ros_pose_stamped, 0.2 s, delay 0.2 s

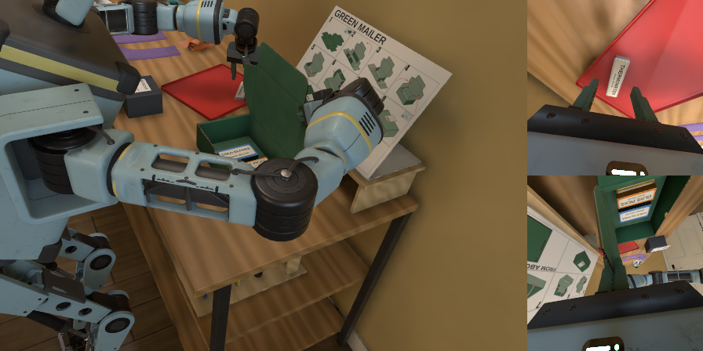R 586 -159 220, 0 77 -64, -100 -1 0, 2. L 670 288 81, 15 20 -97, -79 62 1, 58. Base. Camera 37 -819 747, 44 62 -65, 87 -48 12
right_pose: {position: {x: 0.5863, y: -0.1593, z: 0.2202}, orientation: {x: -0.643, y: 0.638, z: 0.299, w: 0.300}}
right_gripper: {position: 0.0023}
left_pose: {position: {x: 0.6698, y: 0.2884, z: 0.0809}, orientation: {x: -0.433, y: 0.893, z: 0.057, w: 0.110}}
left_gripper: {position: 0.0580}
base: {forward: 0.0000, left: 0.0000, turn_left: 0.000}

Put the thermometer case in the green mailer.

right_pose: {position: {x: 0.5859, y: -0.1592, z: 0.2204}, orientation: {x: -0.643, y: 0.638, z: 0.300, w: 0.299}}
right_gripper: {position: 0.0001}
left_pose: {position: {x: 0.6772, y: 0.2994, z: 0.0426}, orientation: {x: -0.433, y: 0.893, z: 0.057, w: 0.110}}
base: {forward: 0.0001, left: 0.0001, turn_left: 0.000}
